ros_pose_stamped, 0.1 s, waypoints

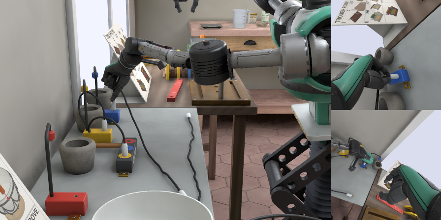R 414 -267 1217, 0 0 -100, 100 0 0, 15, tips 15 26 125, 15 69 126, 7 43 74, -10 40 66, -21 39 60. L 650 -157 935, 38 16 -91, -39 92 0, 0, tips 15 -40 124, 19 -54 126, 6 -44 72, -10 -40 63, -21 -39 57. Base. Camera 321 1241 1343, 10 -95 -30, -99 -11 -1
right_pose: {position: {x: 0.4141, y: -0.2675, z: 1.2173}, orientation: {x: 0.705, y: 0.709, z: -0.001, w: 0.001}}
right_gripper: {position: 0.0152}
right_thumb: {thumb_x: 0.0151, thumb_y: 0.0256, thumb_z: 0.1246}
right_index: {index_x: 0.0150, index_y: 0.0686, index_z: 0.1259}
right_middle: {middle_x: 0.0066, middle_y: 0.0431, middle_z: 0.0745}
right_ring: {ring_x: -0.0097, ring_y: 0.0403, ring_z: 0.0661}
right_little: {little_x: -0.0213, little_y: 0.0392, little_z: 0.0597}
left_pose: {position: {x: 0.6500, y: -0.1572, z: 0.9351}, orientation: {x: -0.193, y: 0.959, z: 0.041, w: 0.206}}
left_gripper: {position: 0.0000}
left_thumb: {thumb_x: 0.0153, thumb_y: -0.0400, thumb_z: 0.1242}
left_index: {index_x: 0.0193, index_y: -0.0541, index_z: 0.1265}
left_middle: {middle_x: 0.0064, middle_y: -0.0437, middle_z: 0.0718}
left_ring: {ring_x: -0.0099, ring_y: -0.0403, ring_z: 0.0633}
left_little: {little_x: -0.0210, little_y: -0.0393, little_z: 0.0569}
base: {forward: 0.0000, left: 0.0000, turn_left: 0.000}

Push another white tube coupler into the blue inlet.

right_pose: {position: {x: 0.4141, y: -0.2671, z: 1.2172}, orientation: {x: 0.704, y: 0.710, z: -0.006, w: 0.002}}
right_gripper: {position: 0.0158}
right_thumb: {thumb_x: 0.0151, thumb_y: 0.0257, thumb_z: 0.1246}
right_index: {index_x: 0.0148, index_y: 0.0684, index_z: 0.1259}
right_middle: {middle_x: 0.0065, middle_y: 0.0432, middle_z: 0.0738}
right_ring: {ring_x: -0.0098, ring_y: 0.0405, ring_z: 0.0655}
right_little: {little_x: -0.0215, little_y: 0.0388, little_z: 0.0599}
left_pose: {position: {x: 0.6495, y: -0.1571, z: 0.9330}, orientation: {x: -0.192, y: 0.958, z: 0.041, w: 0.208}}
left_thumb: {thumb_x: 0.0159, thumb_y: -0.0542, thumb_z: 0.1191}
left_index: {index_x: 0.0188, index_y: -0.0374, index_z: 0.1201}
left_middle: {middle_x: 0.0064, middle_y: -0.0437, middle_z: 0.0697}
left_ring: {ring_x: -0.0099, ring_y: -0.0403, ring_z: 0.0603}
left_little: {little_x: -0.0210, little_y: -0.0393, little_z: 0.0549}
base: {forward: -0.0002, left: -0.0001, turn_left: 0.000}
